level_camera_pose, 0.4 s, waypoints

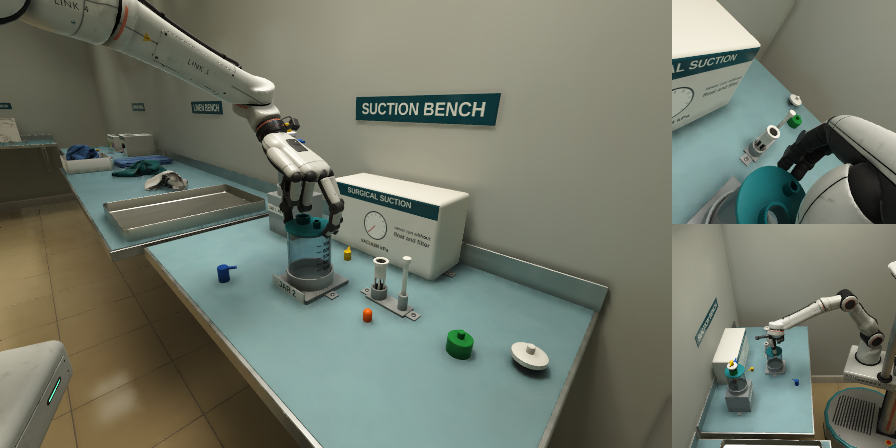R -59 235 642, -2 100 -2, 82 0 -57, 99, tips 21 7 177, 34 127 178, 9 127 178, -14 60 80, -31 59 72. Base. Camera 393, 0 35 94, 100 -1 0
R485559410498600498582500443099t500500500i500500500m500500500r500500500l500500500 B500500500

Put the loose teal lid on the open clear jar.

R485559410498600498582500443107t500496500i500503500m500503500l501500500
